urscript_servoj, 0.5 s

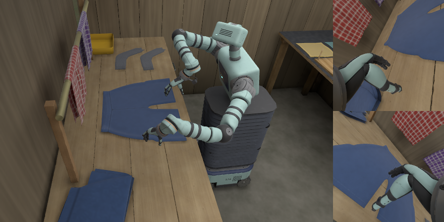R joints 124 28 -83 106 -142 106 -107, 459 89 953, 0 0 -100, 100 0 0, 81, tips 13 -10 103, 18 89 104, 3 90 105. L joints 57 64 -6 71 112 -101 1, 619 427 922, 0 -1 -100, -82 57 0, 59, tips 13 -4 105, 18 -76 106, 4 -75 105. Torso joints 149. Base. Camera 715 1306 1893, -13 -74 -66, -99 14 4
servoj([2.1588, 0.4804, -1.4449, 1.8451, -2.4702, 1.8569, -1.8729]) # right
rq_move(0) # right
set_thumb([0.013, -0.010, 0.103]) # right
set_index([0.018, 0.089, 0.104]) # right
set_middle([0.003, 0.090, 0.105]) # right
servoj([0.9925, 1.1249, -0.1119, 1.2318, 1.9491, -1.7592, 0.0157]) # left
rq_move(67) # left
set_thumb([0.013, -0.004, 0.105]) # left
set_index([0.018, -0.076, 0.106]) # left
set_middle([0.004, -0.075, 0.105]) # left
set_torso([0.149])
set_base([0.000, 0.000, 0.0000])

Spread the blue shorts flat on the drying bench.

servoj([2.1599, 0.4751, -1.4458, 1.8387, -2.4695, 1.8571, -1.8747]) # right
servoj([0.9907, 1.1256, -0.1102, 1.2290, 1.9503, -1.7583, 0.0139]) # left
rq_move(66) # left
set_thumb([0.013, -0.003, 0.105]) # left
set_middle([0.004, -0.075, 0.106]) # left
set_base([0.000, 0.022, -0.0503])
